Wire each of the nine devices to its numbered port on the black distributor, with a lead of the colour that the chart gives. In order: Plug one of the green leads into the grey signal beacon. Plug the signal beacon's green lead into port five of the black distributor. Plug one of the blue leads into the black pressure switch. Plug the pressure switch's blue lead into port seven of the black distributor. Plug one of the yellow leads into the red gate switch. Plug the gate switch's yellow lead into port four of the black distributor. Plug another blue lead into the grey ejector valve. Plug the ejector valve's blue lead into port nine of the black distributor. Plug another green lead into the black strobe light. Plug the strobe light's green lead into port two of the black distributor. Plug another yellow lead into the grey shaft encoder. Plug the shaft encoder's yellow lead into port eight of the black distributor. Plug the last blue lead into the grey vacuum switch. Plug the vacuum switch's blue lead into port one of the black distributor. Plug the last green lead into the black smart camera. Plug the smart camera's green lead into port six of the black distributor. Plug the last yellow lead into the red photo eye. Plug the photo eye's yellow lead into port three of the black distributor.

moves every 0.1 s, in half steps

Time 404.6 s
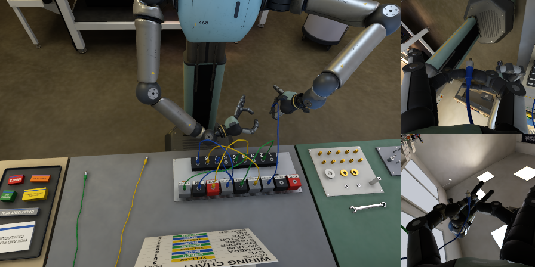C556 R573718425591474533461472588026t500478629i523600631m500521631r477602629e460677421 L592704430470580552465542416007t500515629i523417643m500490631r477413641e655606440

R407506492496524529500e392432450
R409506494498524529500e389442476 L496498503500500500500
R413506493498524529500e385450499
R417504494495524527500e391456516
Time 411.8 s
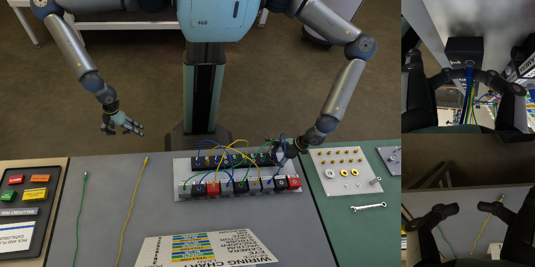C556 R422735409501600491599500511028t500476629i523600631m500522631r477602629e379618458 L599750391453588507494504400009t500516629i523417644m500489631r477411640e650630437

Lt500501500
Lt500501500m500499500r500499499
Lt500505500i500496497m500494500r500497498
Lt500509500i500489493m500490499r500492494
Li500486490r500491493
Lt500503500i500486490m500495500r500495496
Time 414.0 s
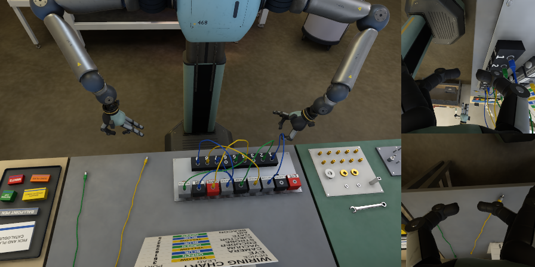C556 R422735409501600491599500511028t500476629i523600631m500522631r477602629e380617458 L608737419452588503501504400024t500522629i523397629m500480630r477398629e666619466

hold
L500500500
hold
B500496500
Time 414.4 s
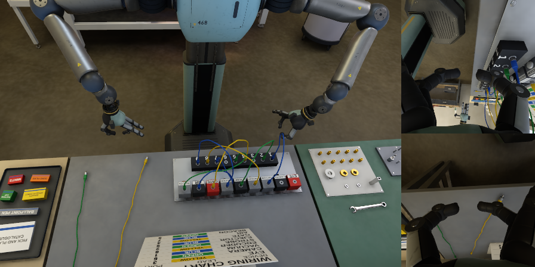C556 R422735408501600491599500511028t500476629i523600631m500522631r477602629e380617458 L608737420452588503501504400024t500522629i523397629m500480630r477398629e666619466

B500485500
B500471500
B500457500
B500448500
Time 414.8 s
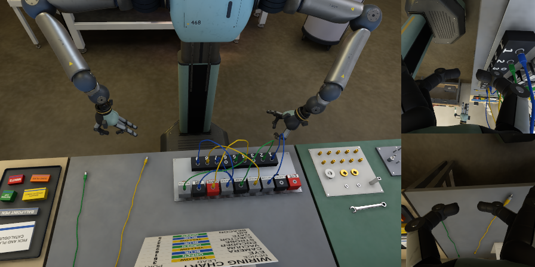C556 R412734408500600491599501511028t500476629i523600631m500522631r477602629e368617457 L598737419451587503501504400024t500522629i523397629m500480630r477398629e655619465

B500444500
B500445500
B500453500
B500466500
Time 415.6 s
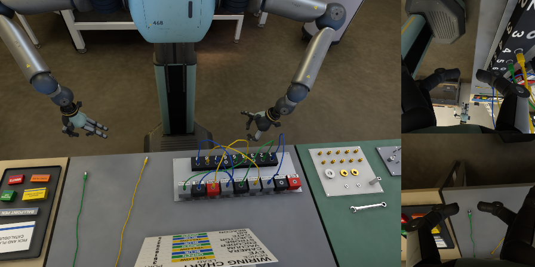C556 R383735405501600491599500511028t500476629i523600631m500522631r477602629e340617454 L569737416452588503501504400024t500522629i523397629m500480630r477398629e627619463

hold
hold
hold
hold
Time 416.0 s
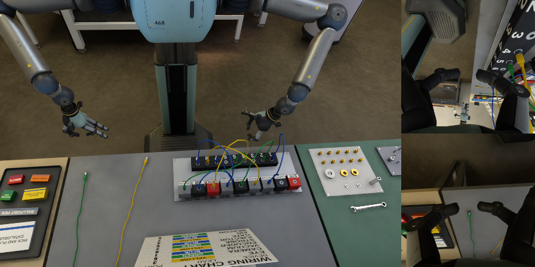C556 R383735405501600491599500511028t500476629i523600631m500522631r477602629e340617454 L569737416452588503501504400024t500522629i523397629m500480630r477398629e627619463

hold
hold
R505500456502500500500
R508504411504500497500
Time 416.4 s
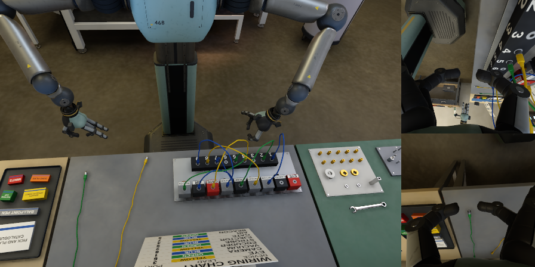C556 R383735402501600491599500511028t500476629i523600631m500522631r477602629e341618451 L569737417452588503501504400024t500522629i523397629m500480630r477398629e627619463

R510506390505500497500
R511508392506500499500
R512508398506498499500
R510510408506498499500e547518419
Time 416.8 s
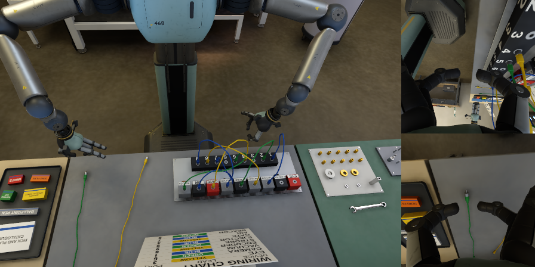C556 R385737378503600496599497512028t500476629i523600631m500522631r477602629e349623433 L569737416452588503501504400024t500522629i523397629m500480630r477398629e627619463

R508526429504500497500e547518427
R505544454504500497500
R502562479504500499500
R501568496504500499500
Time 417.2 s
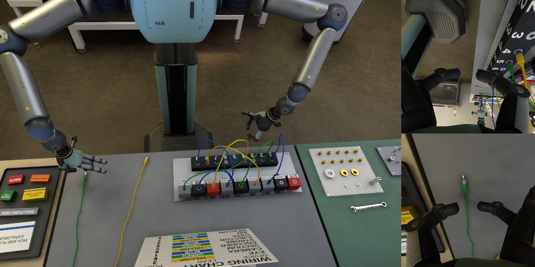C556 R387746367505600500599495512028t500476629i523600631m500522631r477602629e358628420 L569737416452588503501504400024t500522629i523397629m500480630r477398629e627619463

R498546502
hold
R500498502
hold
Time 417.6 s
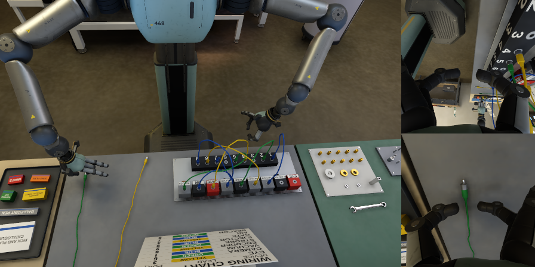C556 R387752367505600501599495512028t500476629i523600631m500522631r477602629e360632419 L569737416452588503501504400024t500522629i523397629m500480630r477398629e627619463

hold
hold
hold
R498498502
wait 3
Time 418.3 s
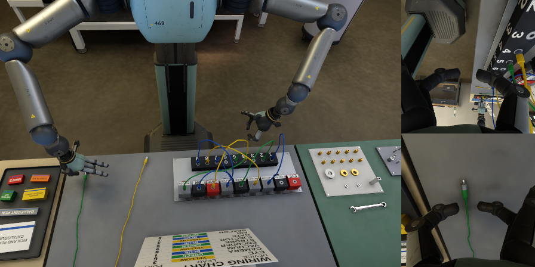C556 R387752367505600501599495512028t500476629i523600631m500522631r477602629e360632419 L569737416452588503501504400024t500522629i523397629m500480630r477398629e627619463

R497520515
R493542528500498500500
R493546528
R495534515
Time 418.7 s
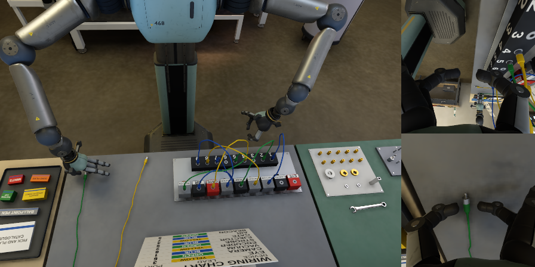C556 R386760371505600501599495513028t500476629i523600631m500522631r477602629e361635420 L569737416452588503501504400024t500522629i523397629m500480630r477398629e627619463

R498528509
R499522506
R500510502
hold
hold
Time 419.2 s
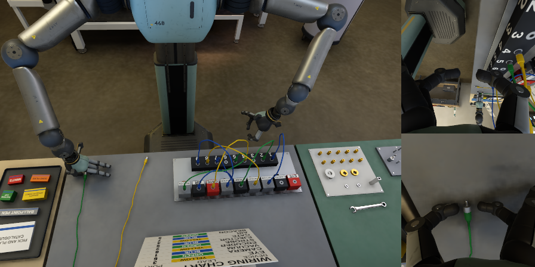C556 R385764372505600501599495513028t500477628i523600631m500522631r477602629e362637419 L569737416452588503501504400024t500522629i523397629m500480630r477398629e627619463

Rt500504501i500502498m500496500
Rt500505501m500495500
Rm500495500
Rt500504501m500495500
Rm500495499
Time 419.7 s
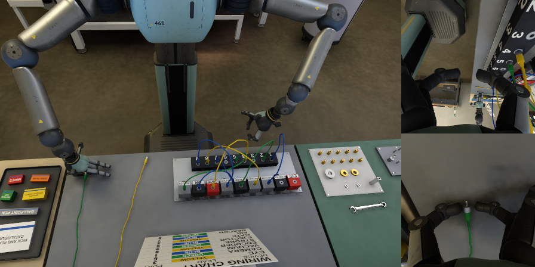C556 R385764372505600501599495513019t500481629i523600632m500517631r477602629e362637419 L569737416452588503501504400024t500522629i523397629m500480630r477398629e627619463

Rt500502500m500495500
Rt500503500m500495500
Rt500503500m500495500
Rt500503500m500495500
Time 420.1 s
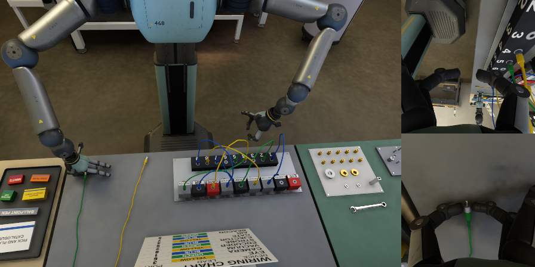C556 R385764372505600501599495513011t500484629i523600632m500512631r477602629e362637419 L569737416452588503501504400024t500522629i523397629m500480630r477398629e627619463

Rt500501499m500495497
Rt500508495i500500499m500485490r500497503
Rt500514491i500497502m500477482r500495505
R498496502t500516489i500494504m500476481r500494505
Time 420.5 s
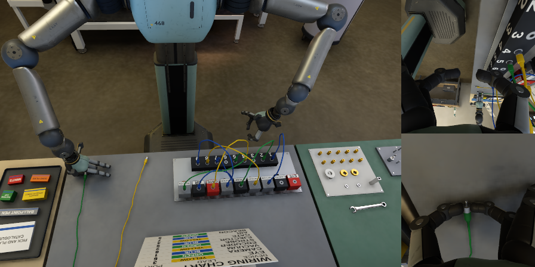C556 R385764372505600501599495513007t500485628i523597634m500509629r477601631e362638419 L569737416452588503501504400024t500522629i523397629m500480630r477398629e627619463

R498488502t500517490i500495504m500476483r500494505
R498478500i500496503r500494505
R500472500r500493505
R500466500i500499501
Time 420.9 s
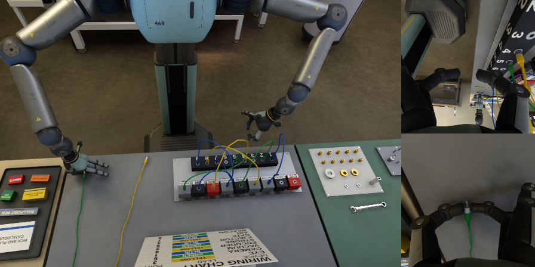C556 R385760372505600501599495513006t500486628i523590639m500509629r477594637e360635420 L569737416452588503501504400024t500522629i523397629m500480630r477398629e627619463

R500460502m500475482r500494504
R500466502r500494503
R500482502r500494503
hold
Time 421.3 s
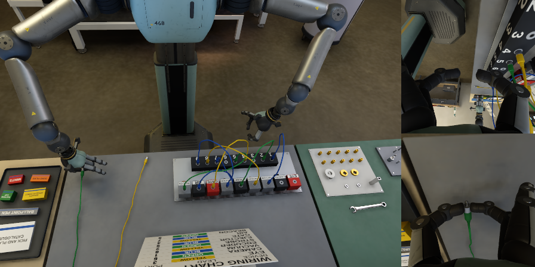C556 R385754372505600501599495513006t500486628i523588641m500509629r477586641e358632422 L569737416452588503501504400024t500522629i523397629m500480630r477398629e627619463

Rr500494503
hold
Rr500494503
hold
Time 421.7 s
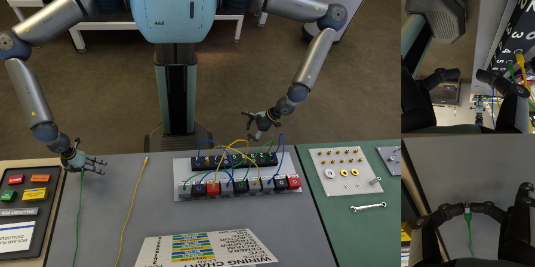C556 R385754372505600501599495513006t500486628i523588641m500509629r477580644e358632422 L569737416452588503501504400024t500522629i523397629m500480630r477398629e627619463

R498496502500500498500
R502470508504506489500
R505436515510516480500e478468521 L496498501t500501500m500499500
R506416521513520473500e471460528 L463494499500496500500t500504500m500496500
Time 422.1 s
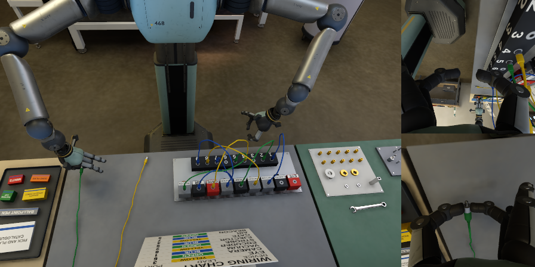C556 R386747373513599504599487507006t500486628i523588641m500509629r477578645e355629425 L569737416452588503501504400024t500522629i523397629m500480630r477398629e627619463

R505414524513520473500 L420492498498488500500
R505416524515520473500 L397490496498486500500
R506416521514522471500 L391488496498486500500
R506416521514522471500 L393488495498486500500
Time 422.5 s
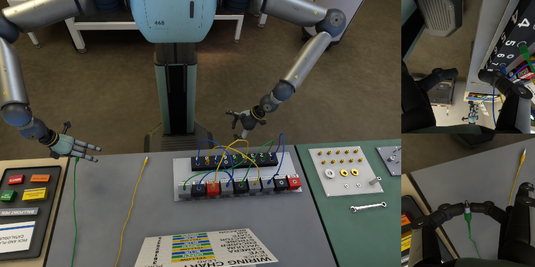C556 R388729378534594510594467489006t500486628i523588641m500509629r477578645e348622433 L549735415452588498510503401031t500525629i523397629m500476630r477398629e625622457

R509416523514520471500 L395490497498484500500e476516444
R509416523514520471500 L395490495498484500500
R507418523514520471500 L395488495498486502500
R507416523514520471500 L393488497498486502500
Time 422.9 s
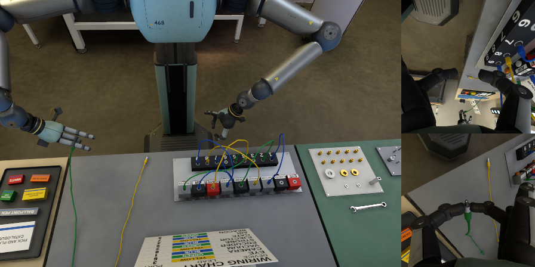C556 R390711383555583512582450471006t500486628i523588641m500509630r477578645e344617442 L526733413452587492522502402032t500525629i523397629m500476630r477398629e618627444

R509418525515520473500 L395490497498486500500
R509416525514522471500 L393490495498484500500e437530421
R509416525514522471500 L395488495498484500500
R509416525514520471500 L397488494498486500500
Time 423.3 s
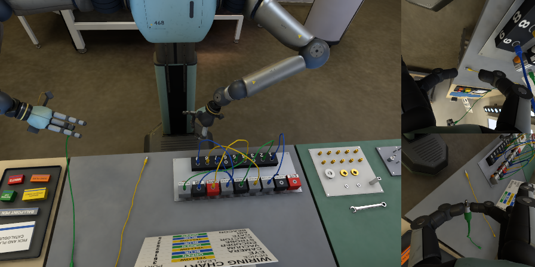C556 R392693387573568509563439453006t500486628i523588641m500509630r477578645e341614452 L503731411453587485533502405032t500525629i523397629m500476630r477398629e605634428

R509416527514520471500 L398490492498486502500
R509418525513520473500 L408490480498486502500
R511418524513520473500 L418490470500486500500e415514444
R511418524512520471500 L431490453500486500500e421502451
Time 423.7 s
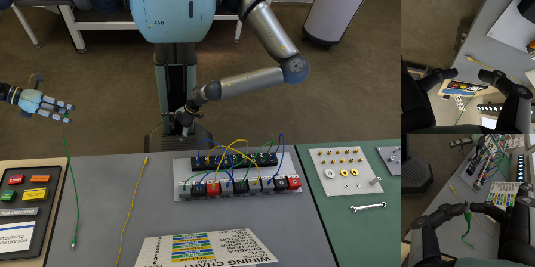C556 R394674392586551503542434438006t500486628i523588641m500509630r477578645e338611464 L482729407455587480542502409032t500525629i523397629m500476630r477398629e587640415

R509420525512520471500e497498564 L442492436498486500500e431500461
R509424523512520471500 L452494426498486500500e443500471
R506428519513520473500 L457494419498486500500e446498474
R502436518511518475500 L461492416498486500500e444496477
